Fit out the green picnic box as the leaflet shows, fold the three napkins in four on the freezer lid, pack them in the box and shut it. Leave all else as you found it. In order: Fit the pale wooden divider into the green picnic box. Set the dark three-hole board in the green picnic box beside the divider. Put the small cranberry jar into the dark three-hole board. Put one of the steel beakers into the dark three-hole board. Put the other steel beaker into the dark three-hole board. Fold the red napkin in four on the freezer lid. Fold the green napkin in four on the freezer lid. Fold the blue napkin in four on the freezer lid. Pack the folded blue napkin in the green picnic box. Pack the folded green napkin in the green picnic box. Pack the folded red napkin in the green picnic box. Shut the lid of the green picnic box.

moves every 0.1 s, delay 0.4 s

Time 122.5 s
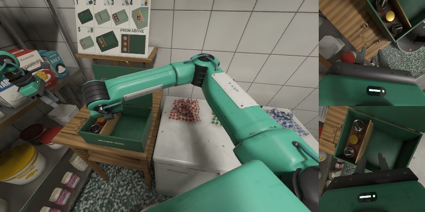C542 R447600346484589544593499536037e543548356 L378591356521597514554500416036e355565259 E480543

R505502501499482498500e515502501 L515503484500502501500
R505502501499483498500 L515503484499502501500
R504502501499483499500 L516503484499503501500
R505502501499482499500 L516503484499503501500
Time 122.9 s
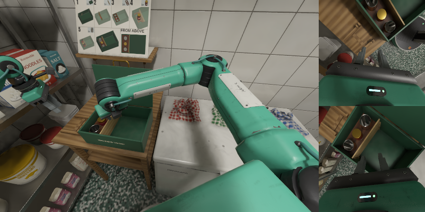C542 R449602347474589536578498563037e551549357 L386594348520597512551500414036e354566256 E480543

R506502500499482499500 L516502484499502501500
R506502500499482499500 L516502484499502501500
R505502500499483499500 L516503484499502501500
R505502501499483498500 L515503484500502501500
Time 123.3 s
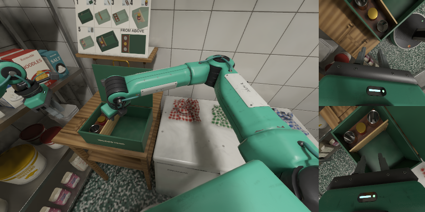C542 R450603348468591528561497579037e558550358 L391595342519598511548500412036e353567252 E480543

R505502500499482498500 L515503484500503501500
R506502500499482499500 L515502484499503501500
R506502501499482499500 L516502484499502502500
R506502501500482499500 L516503484499502502500
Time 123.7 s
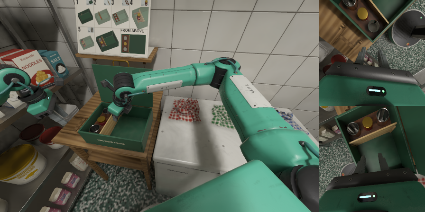C542 R452604348463592516534497594037e564552358 L399597335517598509545500411036e352568250 E480543

R506502500500483499500e504502500 L515503484499502501500e501502501
R506503500499483498500 L515503484499502501500e500501500
R507502500499482498500 L515503483500503501500
R507502501499482499500 L515502484500503501500
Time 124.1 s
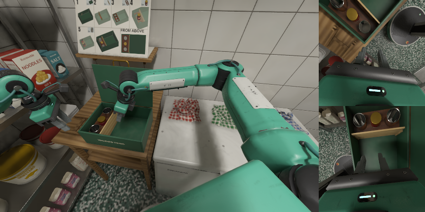C542 R454606349463593504506498600037e567554358 L405598328515599508541501409036e351569248 E480543

R506502500499484499500 L515502485499502501500
R504501500500490499500 L510501490
hold
hold
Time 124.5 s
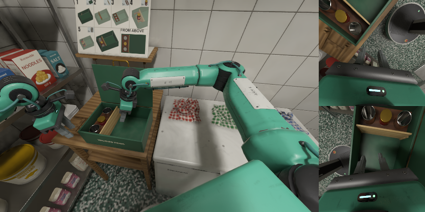C542 R457607349466594493479499598037e569555358 L412600321514599506538501407036e351569247 E480543

hold
hold
hold
B500498497
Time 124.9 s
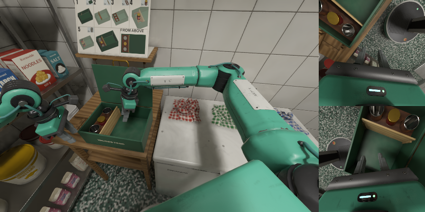C542 R458608350468594488464500593037e569557358 L416601317513599505536500407036e351569247 E480543

B498492487
L502499500 B496483473
B494475459
B492468447
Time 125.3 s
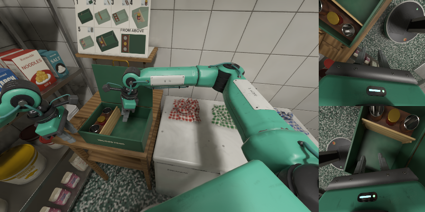C542 R458608350468594488464500593037e569557358 L416601318513599505536500407036e351569247 E480543

B490462438
B489459433
B488457430
B488457430
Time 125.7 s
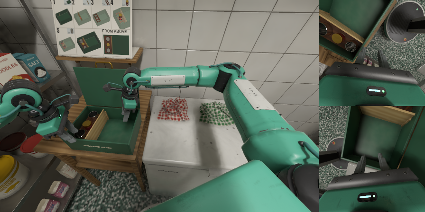C542 R459608350468594488464500593037e565557359 L417601318513599505536500407036e350569244 E480543

B489460433
B491464438
B492468447
B494475459
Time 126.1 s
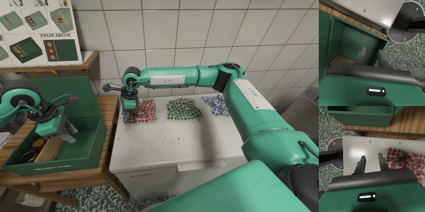C542 R458608350468594488464500593037e569556357 L416601317513599505536500407036e351569247 E480543

B496483473
B498492487
hold
hold
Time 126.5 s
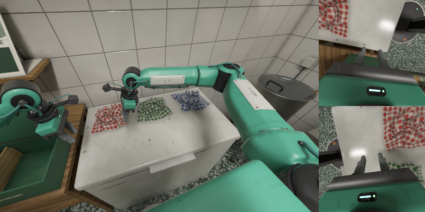C542 R458608350468594488464500593037e564557358 L416601317513599505536500407036e348569244 E480543

hold
hold
hold
hold
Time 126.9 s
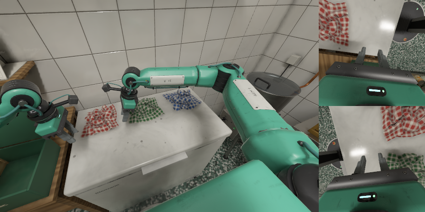C542 R458608350468594488464500593037e568557358 L415601318513599505536500407036e351569247 E480543

hold
hold
R501496499e499498500 L501496499e501497502
R501489499e499491500 L501489499e501490501
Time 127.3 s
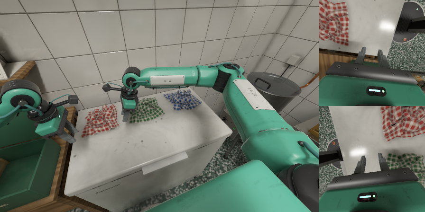C542 R458608350468594488464500593037e568557358 L416601318513599505536500407036e351569247 E480543

R501481499e499483500 L501481499e501482501
R501475499e499477500 L501475499e501477502
R501473499e499476500 L501473499e501477502
R501474499e499477500 L501474499e501477502
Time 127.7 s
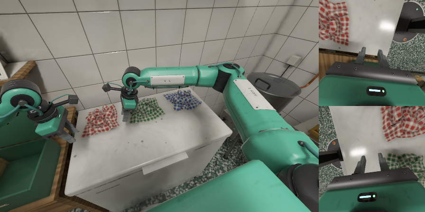C542 R458608350468594488464500593037e569557358 L416601318513599505536500407036e351569247 E480543

R501478499e499479500 L501477499e501478502
R501484499e499484500 L501484499e501483501
R501492499 L501492499e501492501
Le501498502
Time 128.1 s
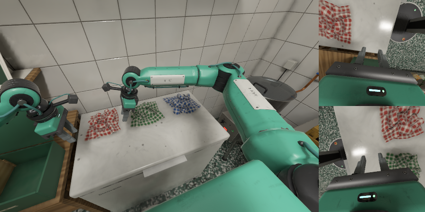C542 R458607350468594488464500593037e569558358 L416600318513599505536500407036e351571247 E480543

hold
R501498500
hold
E502500
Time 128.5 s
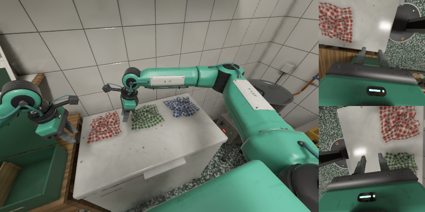C542 R458608350468594488464500593037e569557358 L416601318513599505536500407036e351570247 E480543

E517505
E545514
E576523
E594528
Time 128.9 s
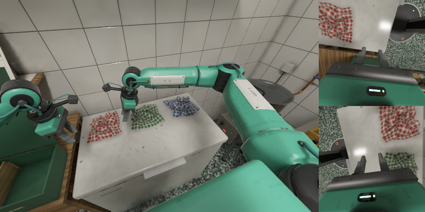C542 R458608350468594488464500593037e569557358 L416601318513599505536500407036e351569247 E480543

E591527
L501499499 E567520
hold
hold
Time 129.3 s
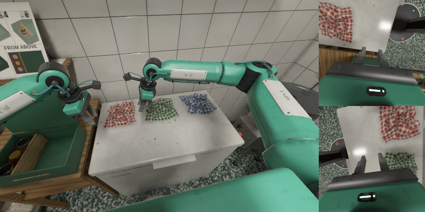C545 R477607356467594493479500598037e588556347 L430600331514599503521500402036e355568272 E489546

hold
hold
hold
hold
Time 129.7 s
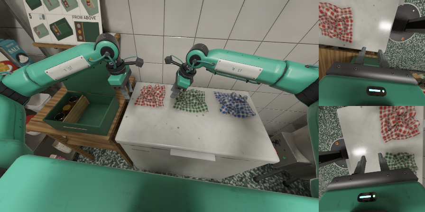C550 R519605359466594504512500599037e620554314 L466598351514599498488500401036e376567320 E508551

R500501500 L501501500
R497511505 L499513509500500502500
R494521511 L497525518501500503500
R492526514 L496530522501500503500
R492527514 L496530523501500503500
R492526514 L496530522501500504500
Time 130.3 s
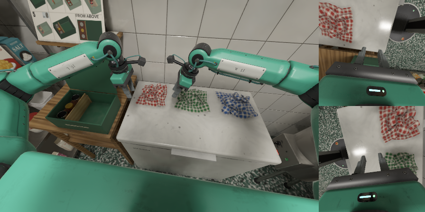C551 R520605359466594505513500599037e621554313 L468598352514599498487500401036e377567321 E509552

R492525513 L496530521501500504500
R493525513 L497529522501500503500
R493526514 L497530522501500503500
R492526514 L496530522501500504500
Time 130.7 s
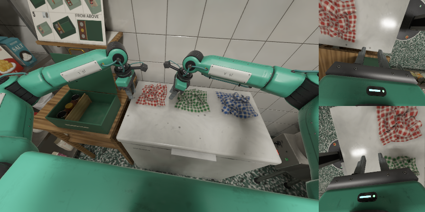C551 R517616365466594504513500599037e616560316 L466611361509600499487500401036e379571322 E509552

R492526513 L497529521501500504500
R494524511 L498527519
R496521509 L498527515
R496520507 L497526513
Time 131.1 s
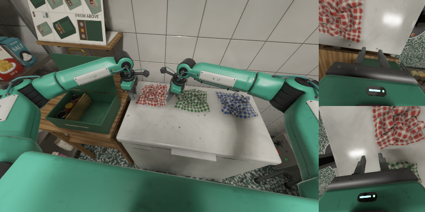C551 R513628372466594504513500599037e609567319 L463625372504600499487500401036e383576324 E509552

R497521508 L498526513
R497521508 L498526514
R497520507 L498525513
R498511504 L500514507
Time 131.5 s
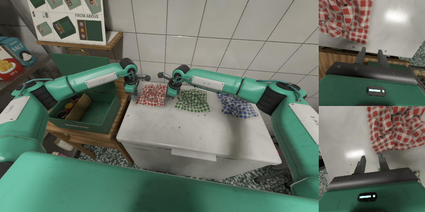C551 R510640377466594504513500599037e603573320 L462639380500600499487499401036e387580326 E509552

R500503500 L500503501
hold
hold
hold
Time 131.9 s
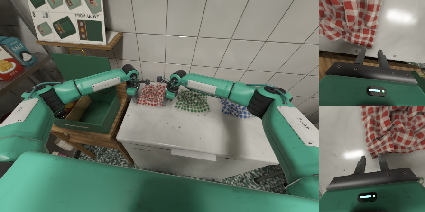C551 R508649381466594504513500599037e597578321 L460651387500600499487499401036e391585326 E509552

L501499500
R501499500
hold
hold
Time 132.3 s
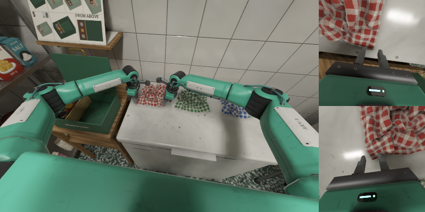C551 R508650382466594505513500599037e597579321 L460652387500600500487500401036e391585327 E509552

hold
R499506499 L499506499
R497513499 L498513499
R497516498 L497515499
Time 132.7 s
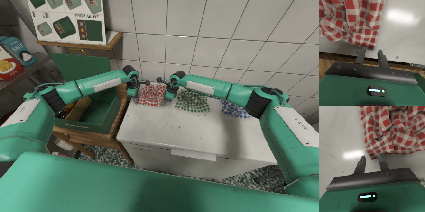C551 R508650382466594505513500599037e597579321 L460652387500600500487500401036e391585327 E509552

R497515498 L497513500
R499511498e494505500 L499510499
R500507498e496502500 L501507499
R501506499 L501506499
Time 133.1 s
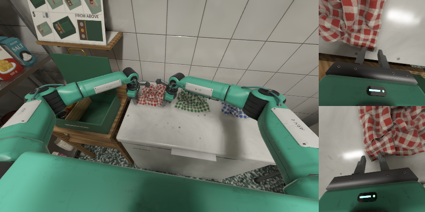C551 R507654382466594505513500599037e596581321 L459656387500600500487500401036e392587326 E509552

R501507499 L501506498
L500505498500500500500
R501507499
hold
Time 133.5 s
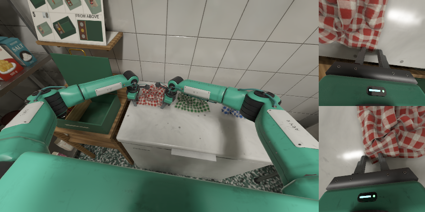C551 R506659382466594505513500599037e594583321 L458660388500600500487500401036e392589326 E509552

hold
R501504499 L500503499
R501501498 L500501499
L500500499
R501501499
hold
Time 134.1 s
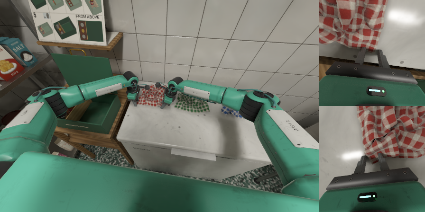C550 R506659383466594506514499599037e593584322 L458661389500600501487501401036e392589326 E509552

hold
R501501498499500500497 L500501498500500500497
hold
R501501498500500500497 L500500498499500500497
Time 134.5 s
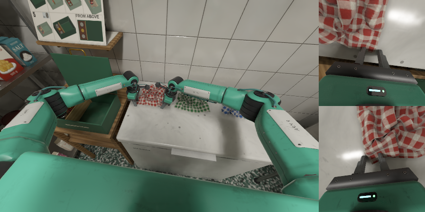C551 R506659382466594505513500599037e594583321 L458661388500600501487501401036e392589326 E509552

hold
R501501499500500500497 L500501499500500501497
hold
R500501498499500500497 L500500498500500500497
hold
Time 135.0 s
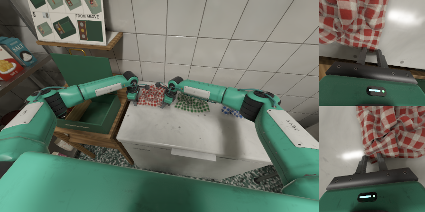C551 R506659382466594505513500599031e594583321 L458661388501600501487501401030e392589325 E509552

R501501498500500500497 L500500499499500500497
hold
R501501499500500500497 L501501499500500501497
hold
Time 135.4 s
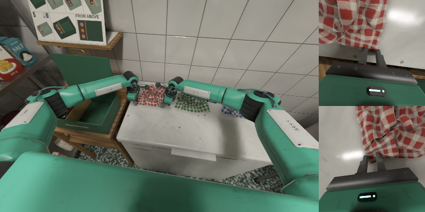C551 R506659382466594505513499599025e594583321 L458661388500600501486501401024e392589326 E509552

R500501498499500500497 L500501498500500500497
hold
R501501499500500500497 L500501499499500500497
hold
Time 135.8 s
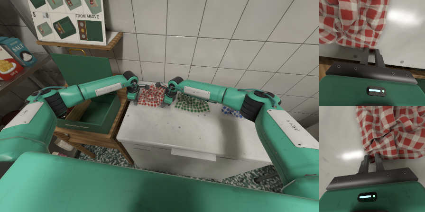C551 R506659382466594505513499599020e594583321 L458661388500600500486501401018e392589326 E509552

R501501499500500500497 L500501498500500501497
hold
R501501498500500500497 L500501499500500500497
hold
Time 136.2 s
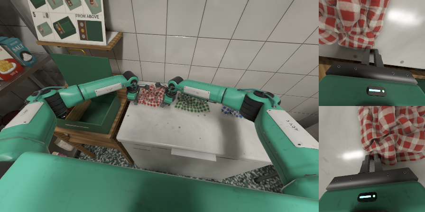C551 R506659382466594505513500599014e594583321 L458661388501600500486500401013e392589326 E509552

R501501499500500500497 L500501498500500500497
hold
hold
hold
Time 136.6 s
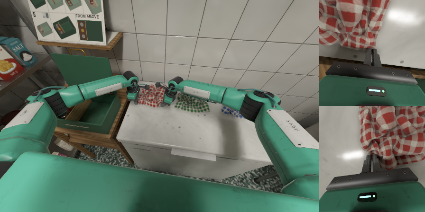C551 R506659382466594505513500599007e594583321 L458661388500600501486501401005e392589326 E509552

hold
L500501499499499501509
R501497499500500500497 L500497499499499501505
R501490499 L500490499500500500500
R504482497 L503481497500500498500
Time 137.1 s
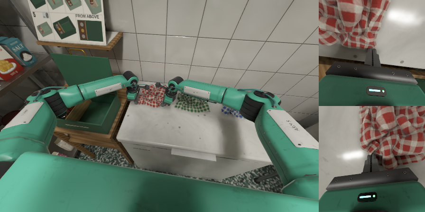C551 R506659382466594505513500599002e594583321 L458661388501600501486501401001e392589326 E509552

R510475493500500500505 L507474494500500496500
R515473492 L509472494499500494500
R516473492 L511472494499500493500
R515474492 L510472494499500494500
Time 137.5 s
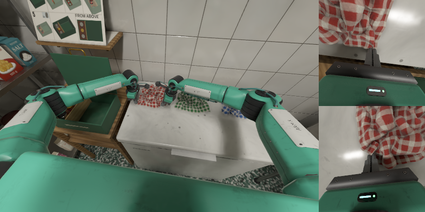C551 R507657382466594505513500599002e594582321 L458658387501600500487500401001e392588325 E509552

R515474493 L509472494499501494500
R516473493 L510472493499500493500
R516473492 L511472493499500493500
R512479493 L508478495499500495500
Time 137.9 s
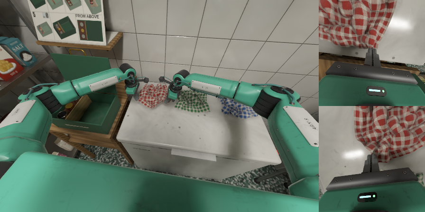C551 R513645379466594505513500599002e602576320 L462646386510600499487500401001e388585325 E509552

L503490497
R501498499 L501498499
hold
hold
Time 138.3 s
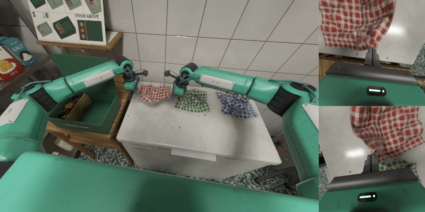C551 R519635377466594505513500599002e610570317 L466635383519598498487501401001e386582324 E509552

hold
hold
hold
hold
